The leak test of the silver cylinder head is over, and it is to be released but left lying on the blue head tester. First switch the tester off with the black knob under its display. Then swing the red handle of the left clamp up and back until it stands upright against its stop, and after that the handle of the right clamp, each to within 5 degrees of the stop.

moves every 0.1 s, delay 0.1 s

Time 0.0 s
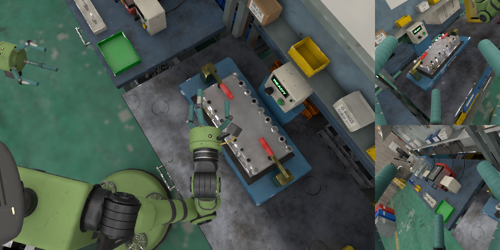C574 R508677320503507600598520496102e506741248 L391688349596507473474486404102e305727318

hold
R503492501496500500500
R509478502490500501500
R515465501484500501500
R519459499480501502500
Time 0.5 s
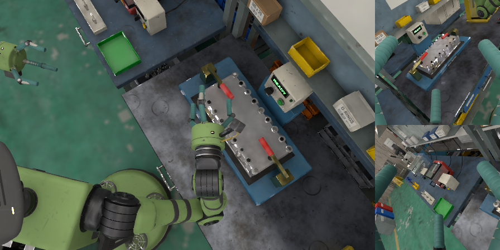C574 R510672321503514599598520494102e511735248 L391688349596507473474486404102e305727318

R521457500480500505500
R522457504482498509500
R522463512488496514500
R522472521496495518500
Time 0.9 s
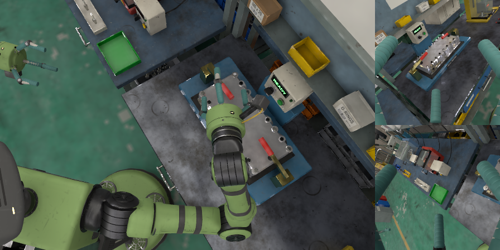C574 R517657322499539592596526491102e527701240 L391688349596507473474486404102e305727318

R522483530503497521500
R523492535507500522500
R524500536509503522500
R523506535509505521494
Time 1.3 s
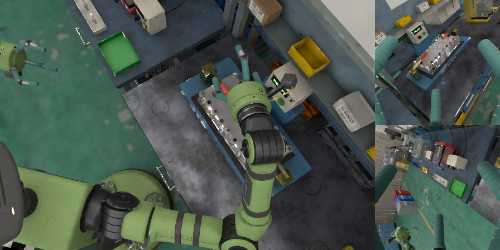C574 R526651332487535593587550494102e527683233 L391688349596507473474486404102e305727318

R522511534509506521500
R521514532509507520492
R520518530508508520500
R520522528507508520495
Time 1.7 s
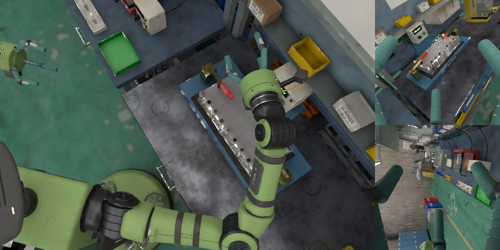C574 R534654343487521597570571494091e527682233 L391688349596507473474486404102e305727318

R519526525507508521500
R518527523507508521495
R516529520506509521500e502513504
R516531518506509520495e499511503
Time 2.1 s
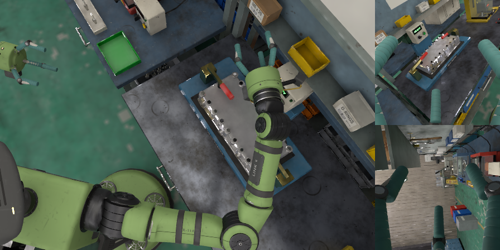C574 R541663353492510599548588495080e527686234 L391688349596507473474486404102e305727318

R514533515506508520500e500515502
R514536513506508520494
R513538510506509520500
R513540507507509520495
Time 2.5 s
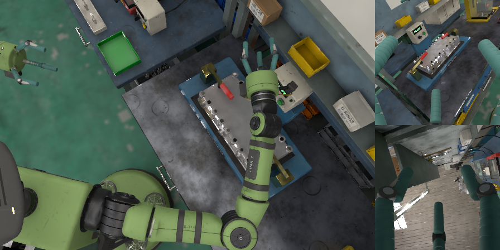C574 R546676358502502600523597498068e527691235 L391688349596507473474486404102e305727318

R513543505507509520500
R514545503508510519495
R515550501508512518500
R517554498508514516495
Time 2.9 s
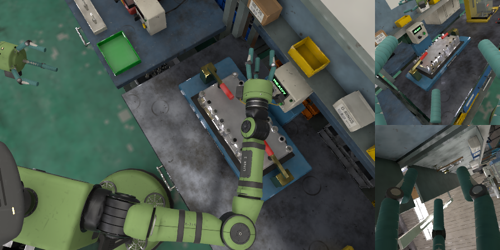C574 R551692360514494599499600506057e527696235 L391688349596507473474486404102e305727318

R519559497506516514500
R520563496504518511495
R518564497502520507500
R517566497500521503500
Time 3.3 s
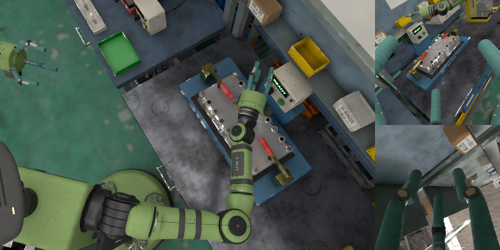C574 R558713359535491593484598516047e525706237 L391688349596507473474486404102e305727318

R513564498497521500500
R510562499494521498500
R507557499492521497500e482534524
R505553498490521496500
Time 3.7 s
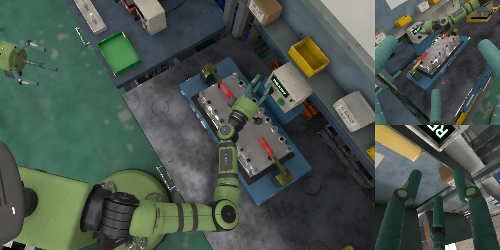C574 R563739358561495579490598514047e518725246 L391688349596507473474486404102e305727318

R503545496490520496500
R502539494490519496500
R501532491492518496500
R501526489493517496500
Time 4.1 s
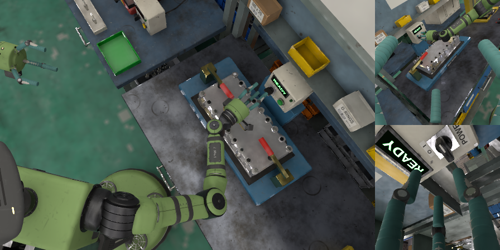C574 R564753356577499564497600505047e513733252 L391688349596507473474486404102e305727318

R501518491495513497500
R501509495
R500503498
hold
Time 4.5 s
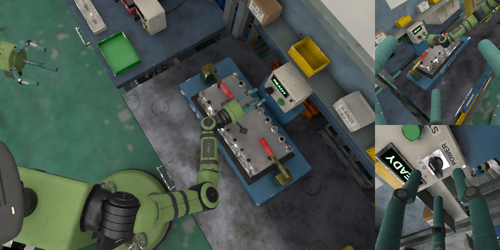C574 R564759354585500552500600500047e508738257 L391689349596507473474486404102e305727318

hold
R502499501
R508497504
R516495508
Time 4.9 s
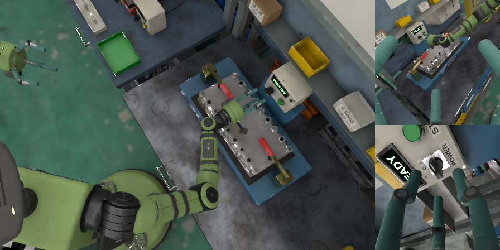C574 R564759354585500553500600500047e508738257 L391688349596507473474486404102e305727318

R521496510
R521498512
R516500510
R510500507
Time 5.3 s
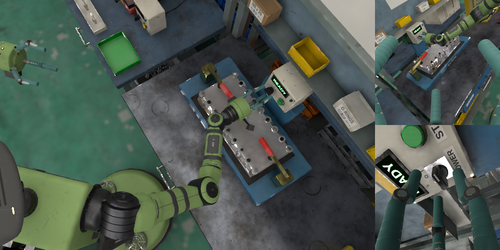C574 R572758357585500552500600500047e508737262 L391688349596507473474486404102e305727318

hold
hold
R500500500
R500500500500500500460
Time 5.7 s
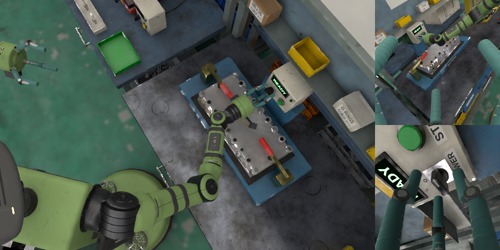C574 R573758359585500553500600500047e507736264 L391688349596507473474486404102e305727318

R500500500500500500460
R500500500500500500460
R500500500500500500477
R500500500497500499500
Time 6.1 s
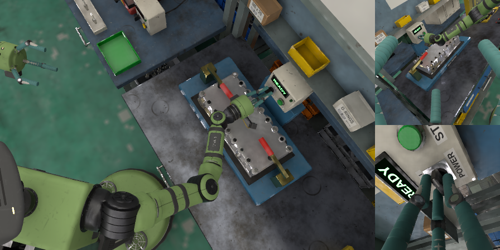C574 R573758359585500553500600500017e507736264 L391688349596507473474486404102e305727318

R500500501483500490500
R500500501466500479500
R499500501453500471500
R499501501447500467500
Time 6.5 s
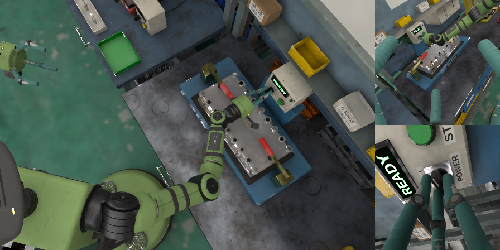C574 R573758359585500553516595474017e508735265 L391688349596507473474486404102e305727318

R500501501445500466500
R500501501446500466500
R500501500450500469500
R500501500457500473500
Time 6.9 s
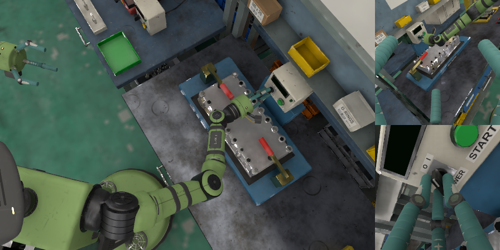C574 R573758359585500552547544424017e510732266 L391688349596507473474486404102e305727318

R500501500468500480500
R501500500479500487500
hold
hold
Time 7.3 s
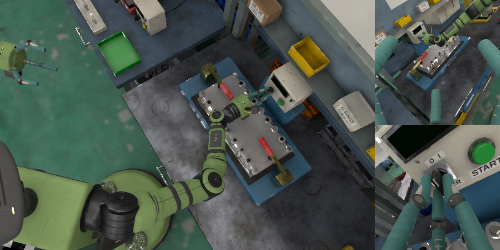C574 R573758360585500552552501415017e511730267 L391688349596507473474486404102e305727318

hold
hold
R501500499500500500537
hold
hold
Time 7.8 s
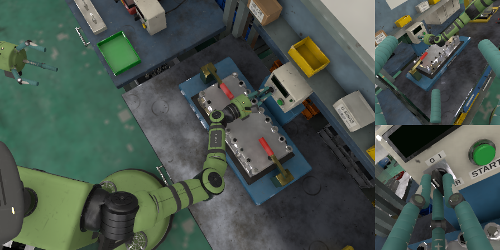C574 R573758359585500552552500415020e511730267 L391688349596507473474486404102e305727318

hold
R499500501
hold
R493500498500500501500
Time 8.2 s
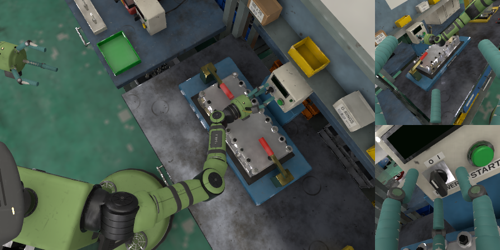C574 R573758359585500552552500415054e511730267 L391688349596507473474486404102e305727318

R482501493500500504500e507496488
R472501490500500509500
R465501490501500514500
R462502494502500517500
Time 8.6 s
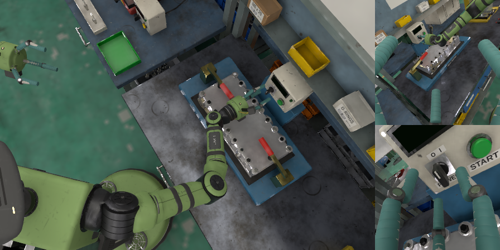C574 R568759357585504552552502415054e513729263 L391689350596507473474486404102e305727318

R459503497502500519500
R458504501502500520500
R457506504502500521500
R458509507502501521500
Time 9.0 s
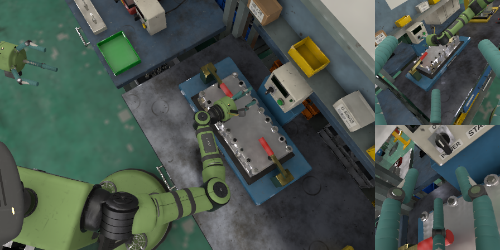C574 R553759356582522553550516415054e515727259 L391688349596507473474486404102e305727318

R458512509502500520500
R461516510502500520500
R465521510502500520500
R472527509502501519500
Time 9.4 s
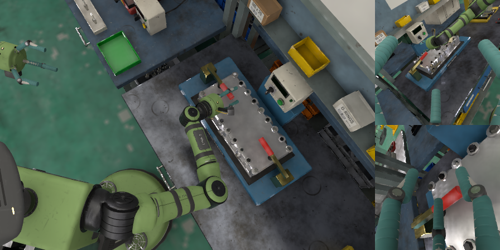C574 R538763359574541553544531416054e513730261 L391688349596507473474486404102e305727318

R482530507501500518500
R490526504501500513500
R496515502501500508500
hold
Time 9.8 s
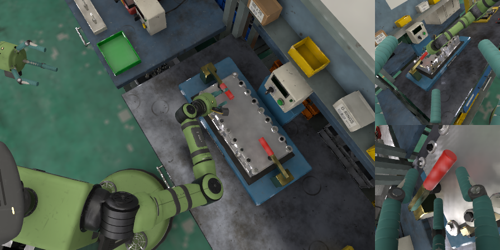C574 R530773361563555554535541416054e510733263 L391688349596507473474486404102e305727318

hold
hold
R508507506
R514513511
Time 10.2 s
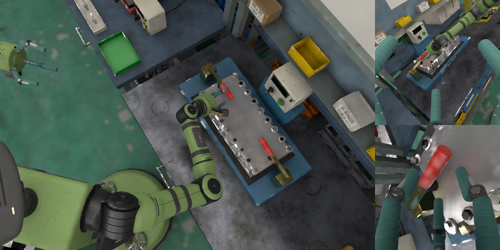C574 R530775362562557554534543416054e510733263 L391688349596507473474486404102e305727318

R518517515
R516515514
R512510511
R507507506
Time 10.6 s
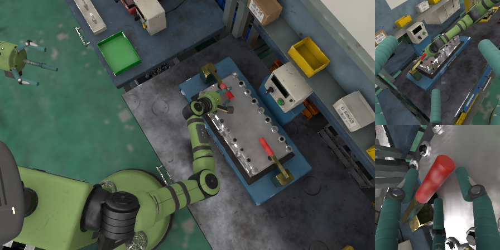C574 R536781367562557554534543416054e508734267 L391689350596507473474486404102e305727318

hold
R501501501
hold
R500500500500499500478
hold
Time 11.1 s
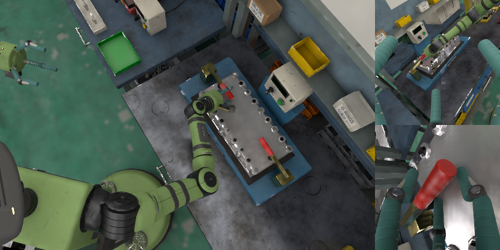C574 R537782368562557554534543416054e507735269 L391688349596507473474486404102e305727318

hold
hold
R500499500499500499500
R500493501497497497500
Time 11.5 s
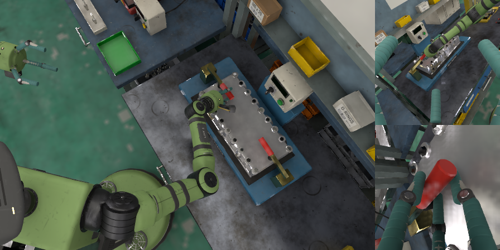C574 R537782368562557555535543417035e507735268 L391688349596507473474486404102e305727318

R499485502493494494500
R499475504490490489500
R498466507488487485500
R498465510488485483500
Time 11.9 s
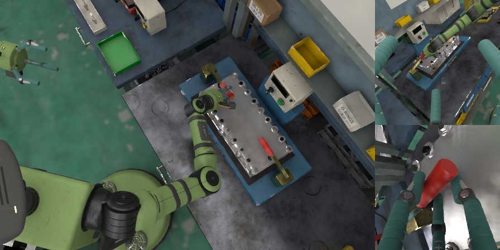C574 R537778368562557553542533416036e508733269 L391689350596507473474486404102e305727318

R499470512488485483500
R499476514488485483500
R499477516488485483500
R498478518488485483500
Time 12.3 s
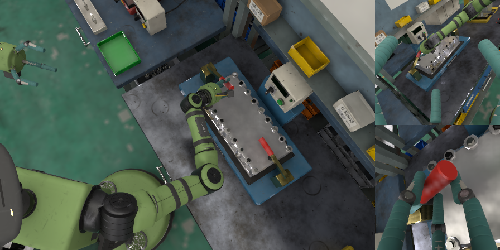C574 R535767371564552556560511421036e511728271 L390688349596507473474486404102e305727318

R498480518487485483500
R497482519487486484500
R496483519487486484500
R495485520486487485500
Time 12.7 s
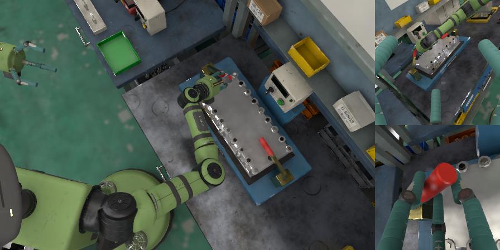C574 R533759376565548559572487432036e512724275 L390688349596507473474487404102e305727318

R494486521486487485500
R494487522486487485500
R493489522486487485500
R492490522486487486500
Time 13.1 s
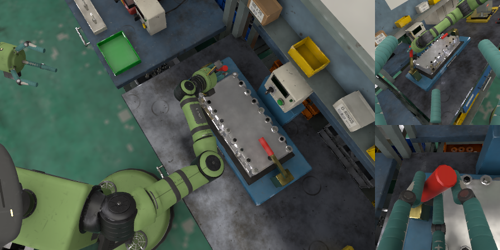C574 R529753382565546561576462447035e511721280 L390688349596507473474487404102e305727318

R492492522486487486500
R491493523486487486500
R490495523486488485500
R490496523487489486500
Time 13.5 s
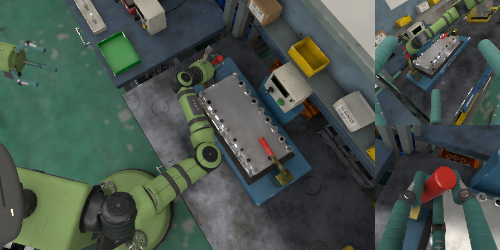C574 R526749389563546562574442467035e509717286 L390688349596507473474486404102e305727318

R490498521488489487500
R491500519489489489507
R492501516491491491500
R494502513492492492500
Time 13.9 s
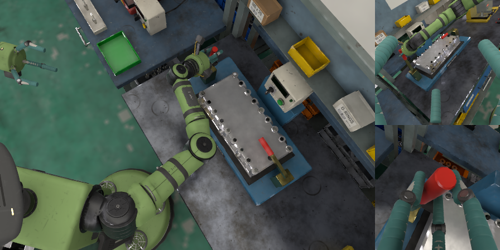C574 R522747396563545563567427485035e505715293 L390688349596507473474486404102e305727318

R495502511494494494500
R496503508495495496500
hold
hold
